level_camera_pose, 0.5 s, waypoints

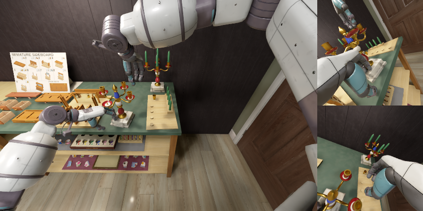R -120 291 567, 0 100 -1, 37 1 93, 31, tips 21 32 153, 34 84 154, 9 83 154. L -295 517 472, 25 93 26, -69 36 -63, 61, tips 22 -17 153, 30 -99 154, 6 -99 155. Base. Head -24 40. Camera 560, 0 63 77, 100 0 0
R470573392500600499537501593031t500500500i500500500m500500500 L426629368525593526431536437061t500500500i500500500m500500500 B500500500 E500500

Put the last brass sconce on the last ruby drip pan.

R477588410500600500500500600031i500501500 L426634368524595522431532435057t500501500m500509501
